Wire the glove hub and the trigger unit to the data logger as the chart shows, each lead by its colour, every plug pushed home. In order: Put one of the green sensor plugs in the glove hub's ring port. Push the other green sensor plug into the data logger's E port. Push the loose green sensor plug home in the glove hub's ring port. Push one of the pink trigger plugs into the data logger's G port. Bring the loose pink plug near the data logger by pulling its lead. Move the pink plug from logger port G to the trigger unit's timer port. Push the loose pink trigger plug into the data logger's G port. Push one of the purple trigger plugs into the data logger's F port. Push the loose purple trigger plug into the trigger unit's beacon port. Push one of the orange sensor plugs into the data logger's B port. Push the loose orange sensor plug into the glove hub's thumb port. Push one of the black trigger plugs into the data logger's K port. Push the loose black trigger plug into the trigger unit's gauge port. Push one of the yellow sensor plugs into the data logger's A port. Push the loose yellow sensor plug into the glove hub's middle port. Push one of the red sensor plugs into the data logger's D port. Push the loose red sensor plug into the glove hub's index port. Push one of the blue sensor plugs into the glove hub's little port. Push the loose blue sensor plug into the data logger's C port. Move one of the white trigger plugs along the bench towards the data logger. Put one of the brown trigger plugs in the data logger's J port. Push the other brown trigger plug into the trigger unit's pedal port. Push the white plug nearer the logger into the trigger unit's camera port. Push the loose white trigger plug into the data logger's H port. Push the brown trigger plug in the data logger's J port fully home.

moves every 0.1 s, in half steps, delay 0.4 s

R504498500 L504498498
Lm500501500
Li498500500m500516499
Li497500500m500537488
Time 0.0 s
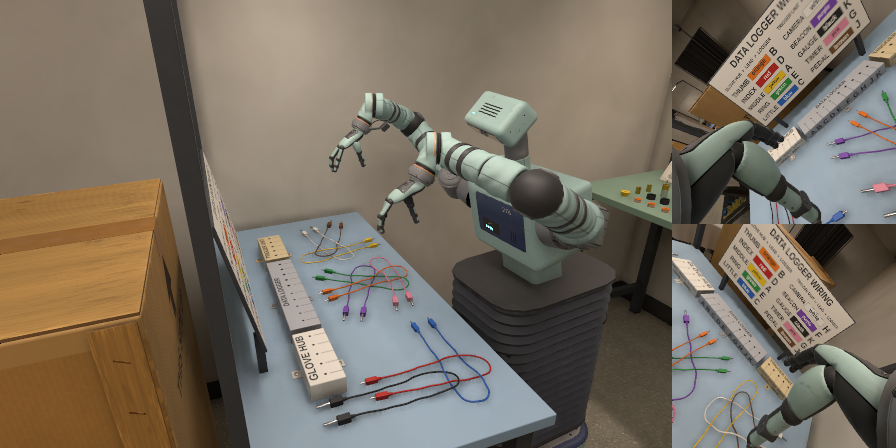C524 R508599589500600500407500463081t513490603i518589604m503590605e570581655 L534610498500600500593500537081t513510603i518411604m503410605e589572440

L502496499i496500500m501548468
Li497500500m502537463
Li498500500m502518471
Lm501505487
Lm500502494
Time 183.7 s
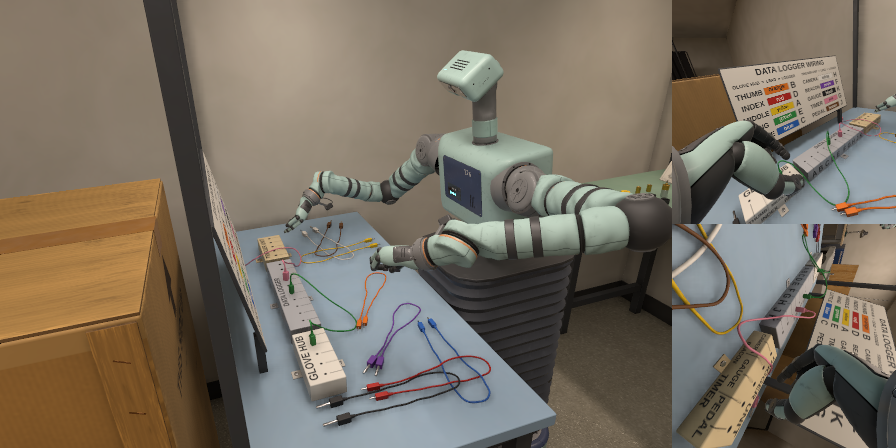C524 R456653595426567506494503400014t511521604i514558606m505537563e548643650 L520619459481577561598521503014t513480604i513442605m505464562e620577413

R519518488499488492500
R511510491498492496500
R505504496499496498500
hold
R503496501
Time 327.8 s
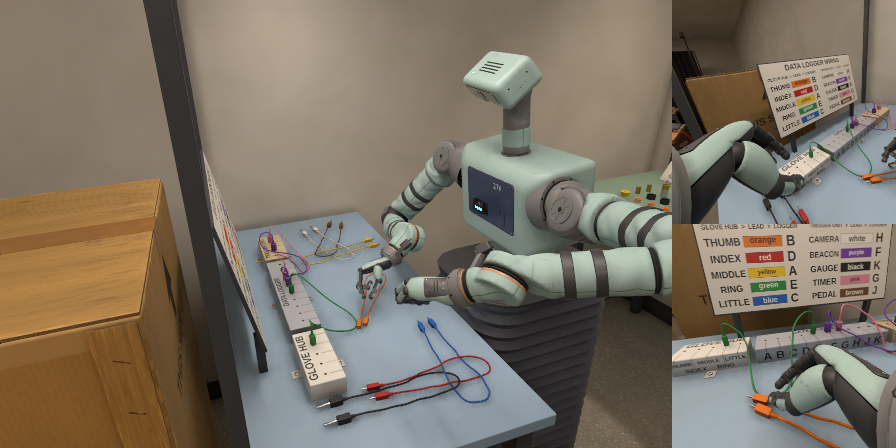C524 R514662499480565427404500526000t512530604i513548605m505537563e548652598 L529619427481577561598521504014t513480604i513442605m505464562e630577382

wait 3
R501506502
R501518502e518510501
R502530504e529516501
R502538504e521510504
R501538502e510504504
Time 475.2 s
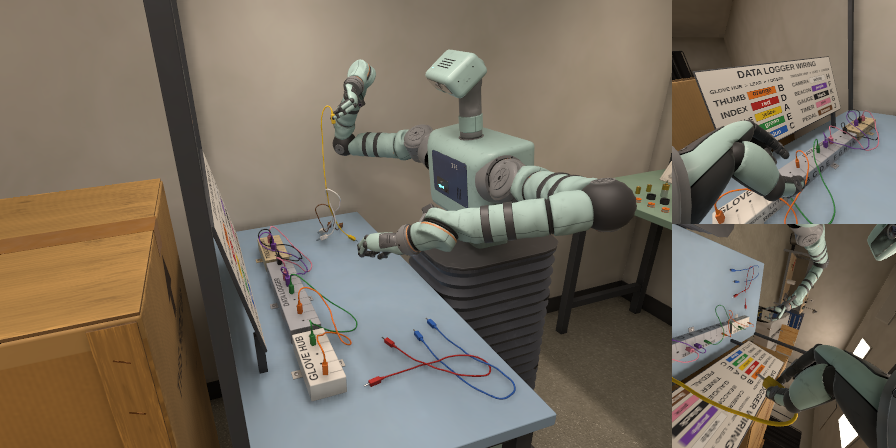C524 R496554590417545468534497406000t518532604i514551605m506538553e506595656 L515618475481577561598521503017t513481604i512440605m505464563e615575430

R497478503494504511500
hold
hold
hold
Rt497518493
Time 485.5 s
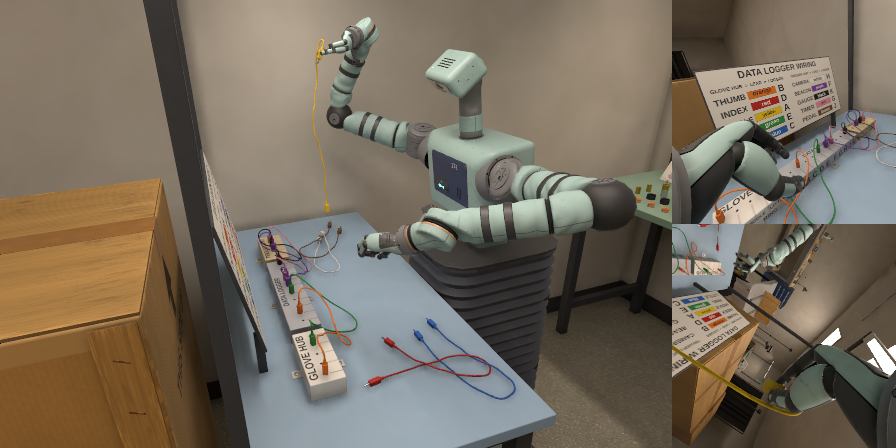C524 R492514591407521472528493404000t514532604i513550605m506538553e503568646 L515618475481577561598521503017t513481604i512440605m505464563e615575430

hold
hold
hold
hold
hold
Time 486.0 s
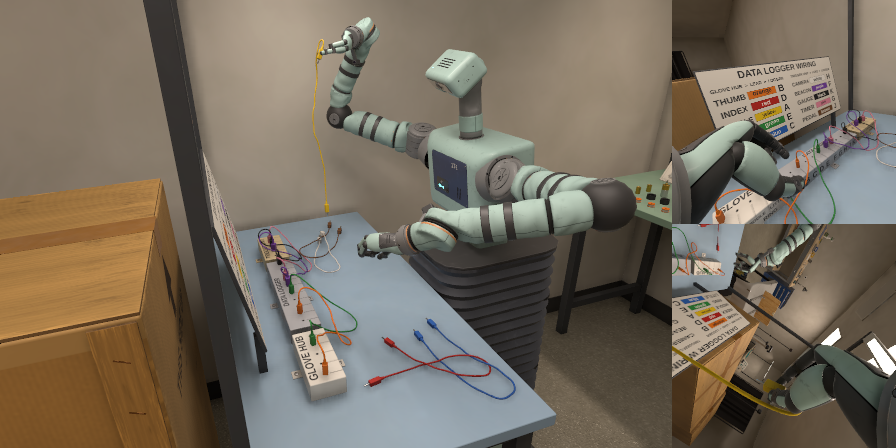C524 R492514591407521472528493404000t514532604i513550605m506538553e503568646 L515618475481577561598521503017t513481604i512440605m505464563e615575430

hold
R510502492500494500500
R520508481501488497500
R532514463500482496500
R543520448502474495500t502517493i503484494e484510466
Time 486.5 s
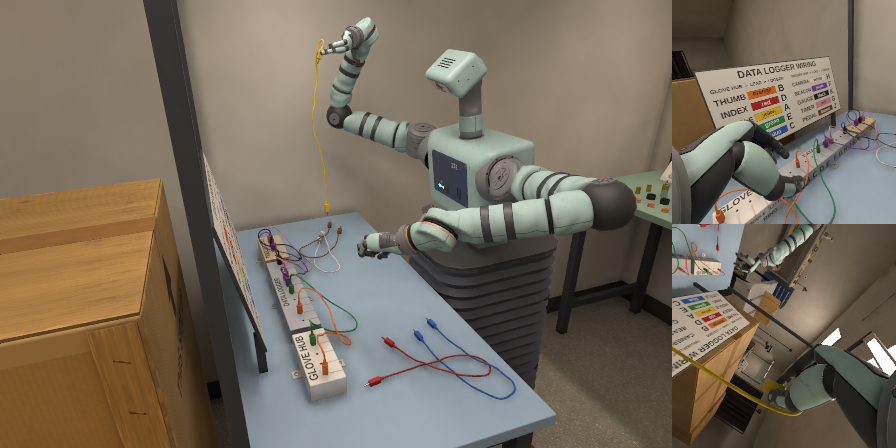C524 R492514591407521472528493404000t514532604i513550605m506538553e503568646 L515618475481577561598521503017t513481604i512440605m505464563e615575430

R549524441502470495500t502515494i503486495
R550526438502468495500t502517493i503484493
R552526437504468494500t502518492i502481492
R550526438504468494500t502519492i501480491e482518445
R550526438502468495500e482520436
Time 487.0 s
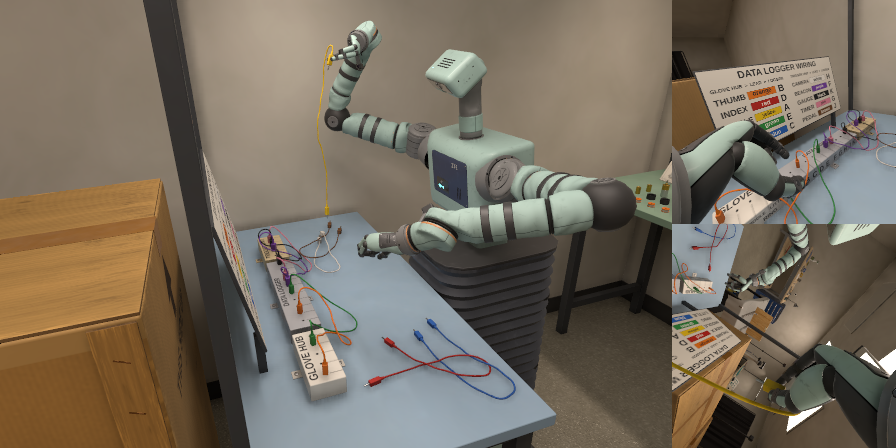C524 R501519579415525454546493411000t514532604i515551605m506538553e500570640 L515618475481577561598521503017t513481604i512440605m505464563e615575430

R550526438502468495500t502516493i499483493e485522433
R550524436504468494500t503514495i497485494
R550526436505468496500t505512496i497487495
R545532440506472498500t504511496i501490496
R537538444507478497500t502513495i502488496e497532441
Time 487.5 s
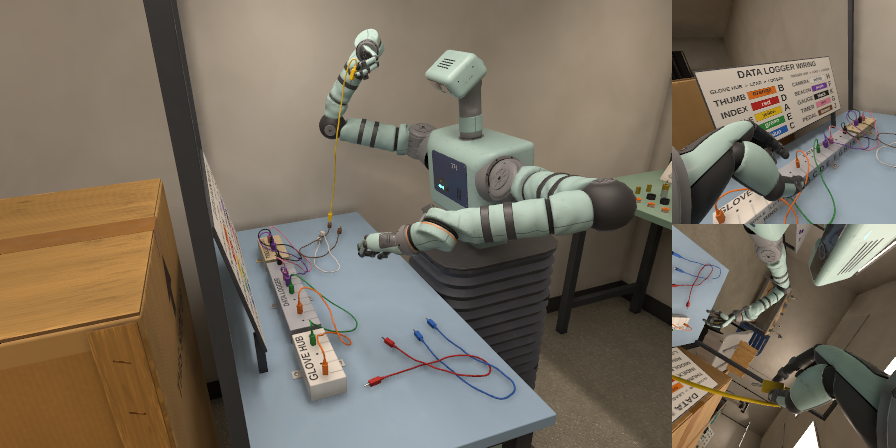C524 R516528560433531432570493428000t512532604i518550605m506538553e496574625 L515618475481577561598521503017t513481604i512440605m505464563e615575430

R525548446507488497500t500511496i502490497e500536448
R517558447510498498500t498509497i501491497e500538459
R512564450510502498500i501490497
R510566451511504500500t499511496i502487496
R505570450510508498500t499513495i502486495
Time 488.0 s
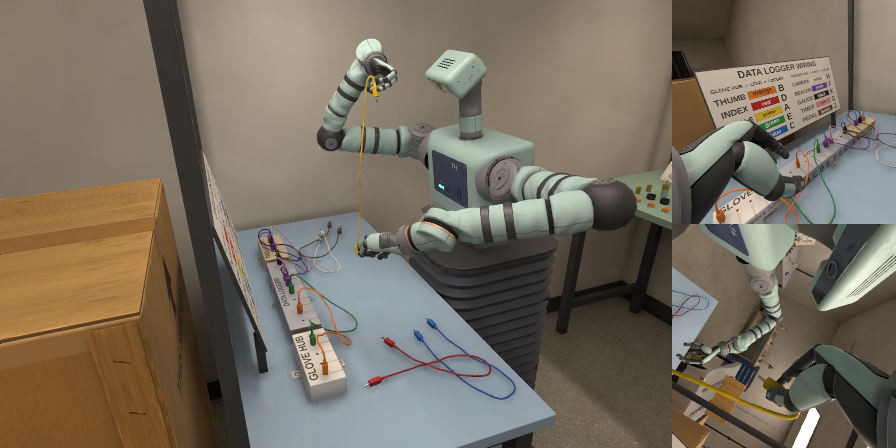C524 R527539542451538422583494445000t517532604i513551605m506538553e495581608 L515618474481577561598521503017t513481604i512440605m505464563e615575430

R499576451509514496500t500515494i503484494e506546474
R488584451507524497500t500517493i503482493e510552472
R481592449507532495500t500519492i504480491e512556476
R478596451507534495500e515558479
R478596451505536496500e519560477
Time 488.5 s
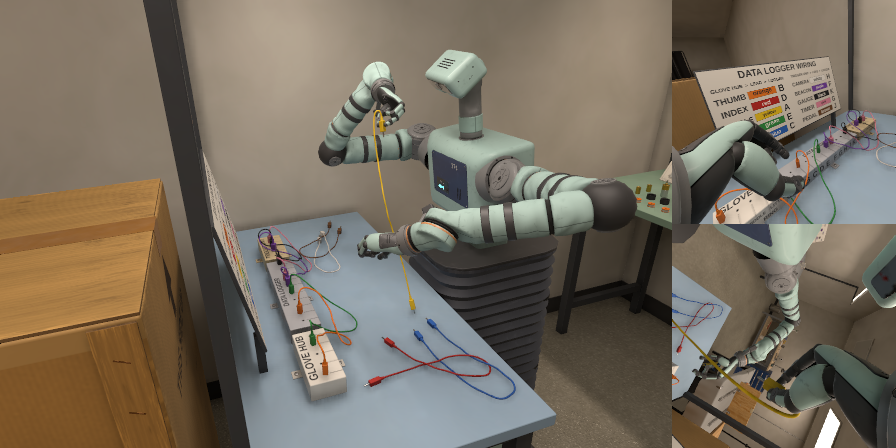C524 R528559527447546429579498439000t516532604i513551605m506538552e496592600 L515618474481577561598521503017t513481604i512440605m505464563e615575430

R476596452504538494500e522562474
R476598452504536494500e525562472
R474596452504534494500e526556479
R471590456502530495500e514528492
R465578462502522495500e506518504
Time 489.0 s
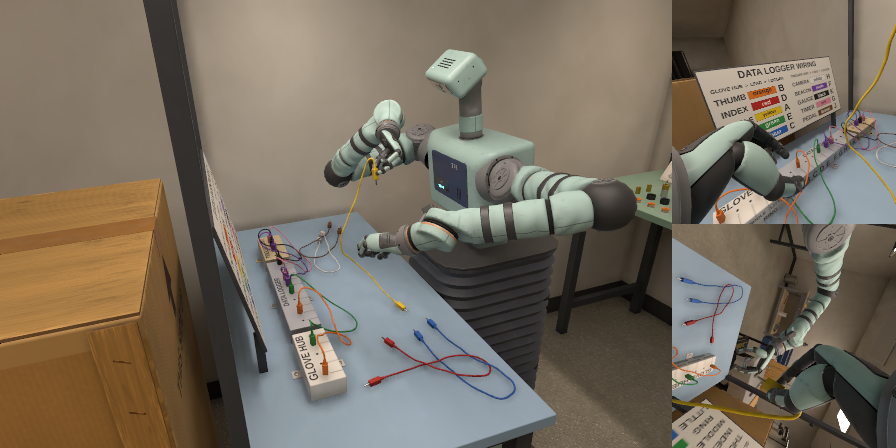C524 R521587513430553452555499417000t516532604i513550605m506538552e501608593 L515618474481577561598521503017t513481604i512440605m505464563e615575430

R457568470502514495500
R451560477501508497500
R450556479501504497500t499519492
R448554478501502497500
R448552478501502497500
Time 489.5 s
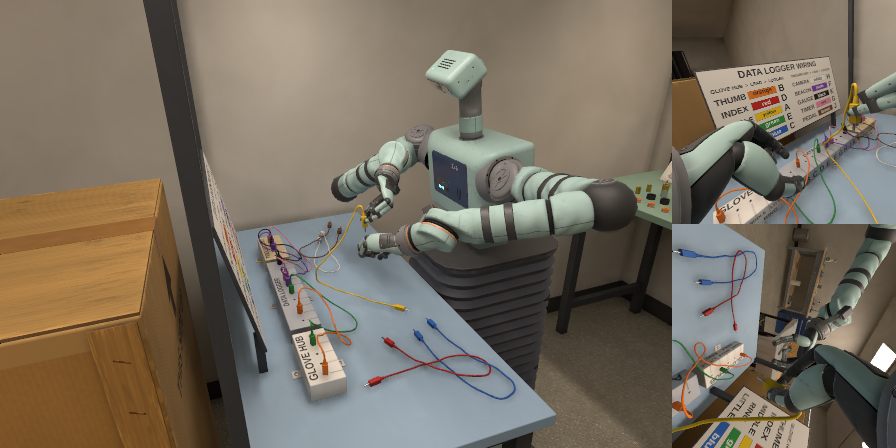C524 R512611501424558472534499406000t516532604i513550605m506538552e505618591 L515618474481577561598521503017t513481604i512440605m505464563e615575430

R449554480500502496500
R449554480500502496500
R446554479501502497500
R446554479501502497500
R449552480500502496500
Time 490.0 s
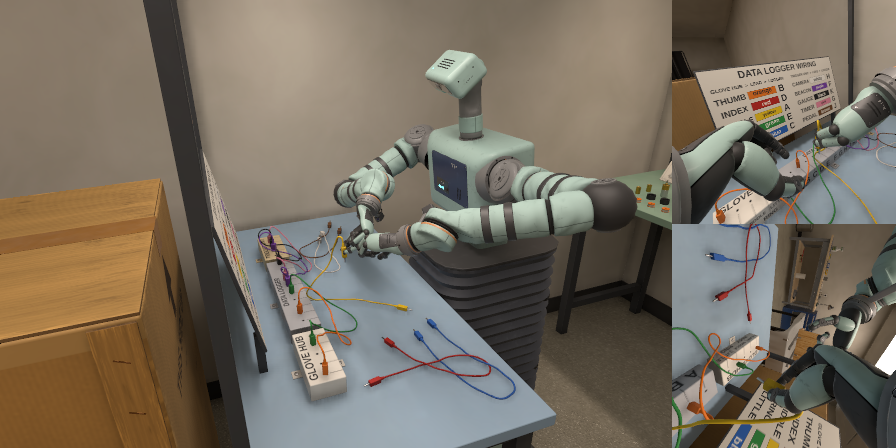C524 R498627494425561475531499405000t515532604i513550605m506538552e506623594 L515618474481577561598521503017t513481604i512440605m505464563e615575430

R449552480500502496500
R449552480501502497500
R449550482501502497500
R457544485
R466534490
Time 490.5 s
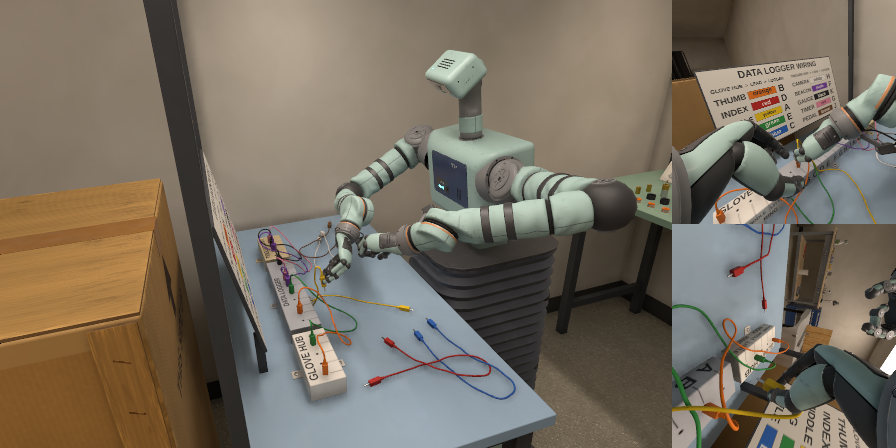C524 R484643487427564477530500405000t515532604i513550605m506538552e508625591 L515618474481577561598521503017t513481604i512440605m505464563e615575430

R476520495
R487508501
R495502504t499516494i503483493
R499498503t498510497i502489496
Rt498508498i502490497
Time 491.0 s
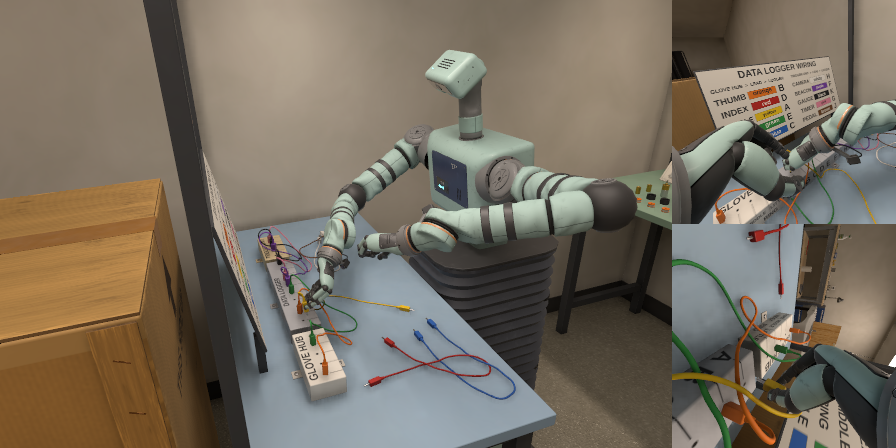C524 R474655482428565478529500404000t515532604i513550605m506538552e510624586 L515618474481577561598521503017t513481604i512440605m505464563e615575430

Rt499508497
Rt500509497i501491497
Rt502510497
hold
hold
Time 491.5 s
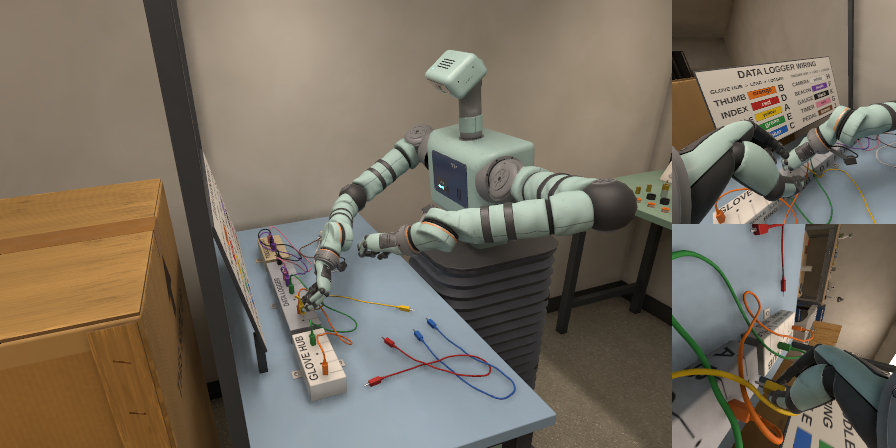C524 R473656482427565478529500404001t512530605i514550605m506538552e510624586 L515618474481577561598521503017t513481604i512440605m505464563e615575430

hold
hold
R500496504
hold
hold
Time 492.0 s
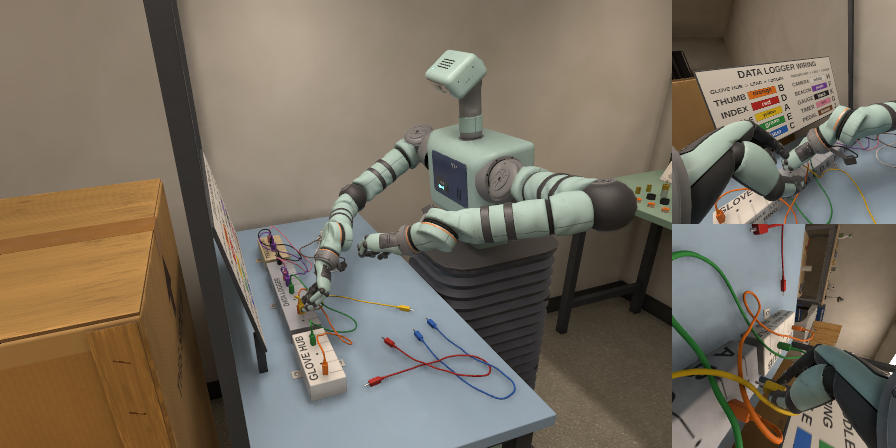C524 R473656482427565478529500404001t513531605i513550605m506538552e510624586 L515618474481577561598521503017t513481604i512440605m505464563e615575430

hold
R502498506498500501500
R505502507495500504500
R506504508494500507500
R504504509495500509500
R500504506496500506500
R499504503
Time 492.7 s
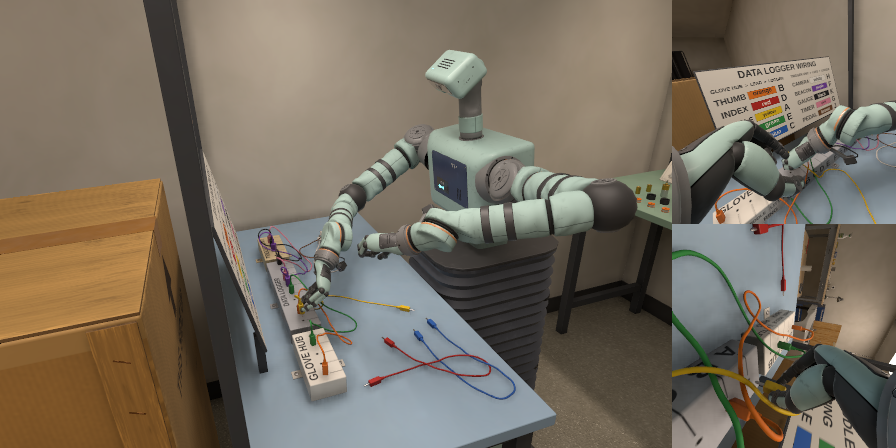C524 R473656483427565477529499404001t513531605i513550605m506538552e510625587 L515618474481577561598521503017t513481604i512440605m505464563e615575430

R497504499
R499504498
R501504502
R503504503
hold
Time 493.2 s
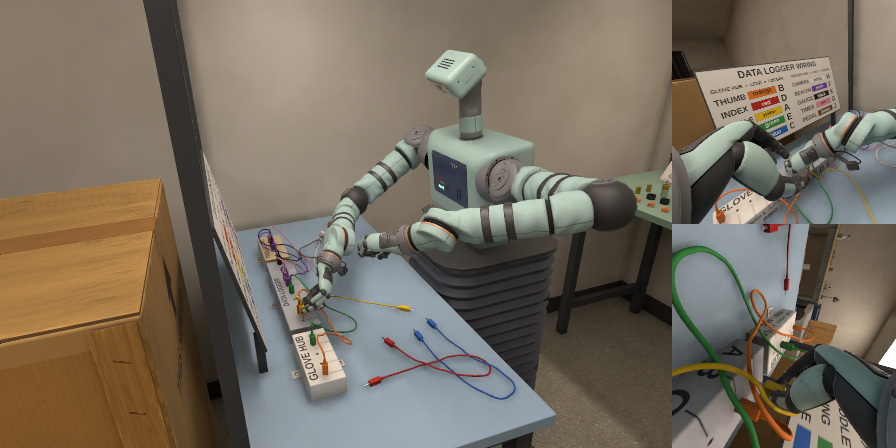C524 R473658484424560475529497404001t513531605i513550605m506538552e511628588 L515618474481577561598521503017t513481604i512440605m505464563e615575430

R502500504t502512496i502488496
Rt502514495i502486495
Rt502516494i503484494
Rt502518493i503482493
Rt503519492i504481492
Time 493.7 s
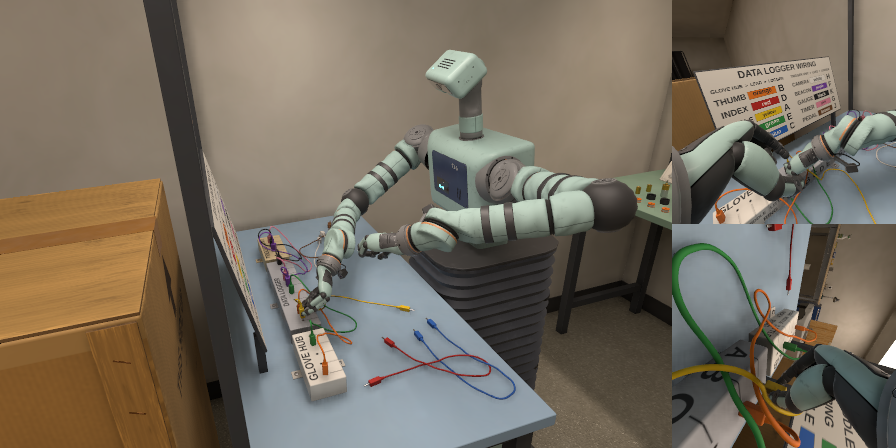C524 R473659483424560475529497404001t512531605i513551605m506538552e512628588 L515618475481577561598521503017t513481604i512440605m505464563e615575430

Rt503520491i504480491
hold
hold
hold
R500502504t503521491i504479491
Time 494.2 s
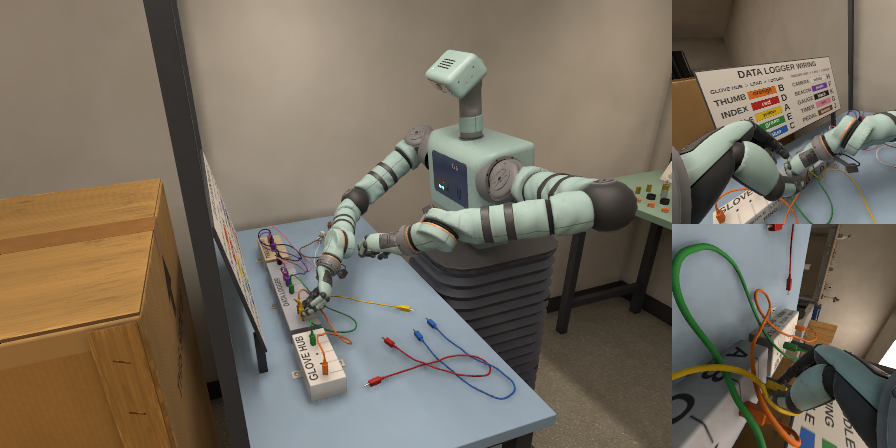C524 R473659483424560475529497404000t512532604i516551606m506538552e512628588 L515618474481577561598521503017t513481604i512440605m505464563e615575430

R498508505t505529485i506471485
R499514507i506470484
R499518507t505529484
R497520508
R496520506
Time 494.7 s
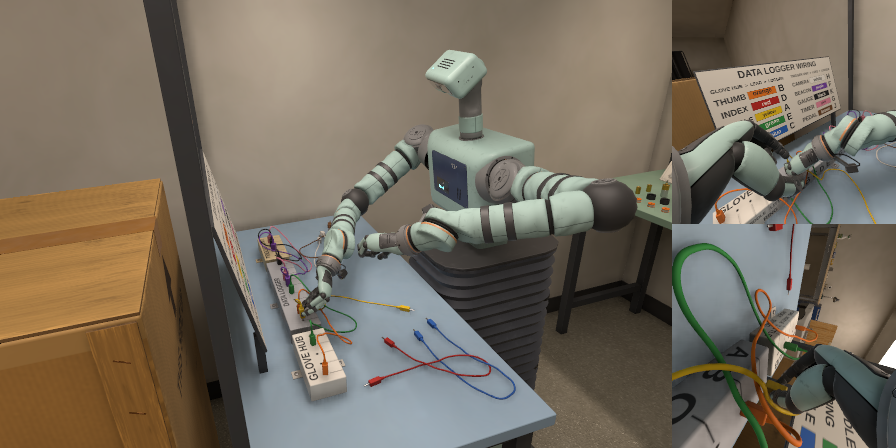C524 R473660483424560475529497404000t511532604i513551605m506538552e512629588 L515618475481577561598521503017t513481604i512440605m505464563e615575430

R495516504
R496510506
hold
hold
hold
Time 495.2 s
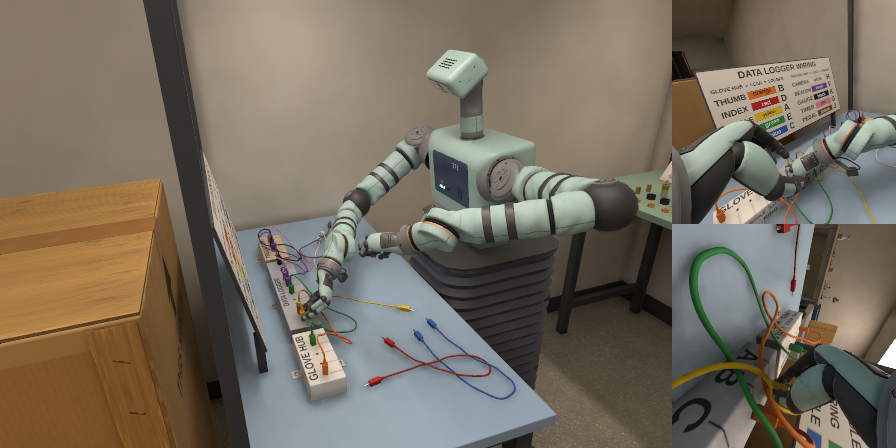C524 R473663484424560475529497404000t509534603i513552606m506538552e513630588 L515618474481577561598521503017t513481604i512440605m505464563e615575430

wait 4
R495506504
R495504504
R498498505
R500492504
R502490504
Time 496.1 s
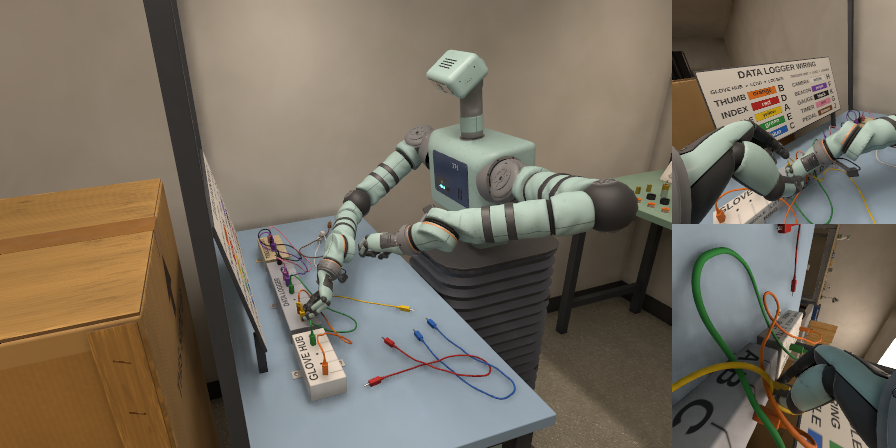C524 R473663484424560475529497404000t509534603i513552606m506538552e513630588 L515618474481577561598521503017t513481604i512440605m505464563e615576430

R502490504
hold
hold
hold
hold
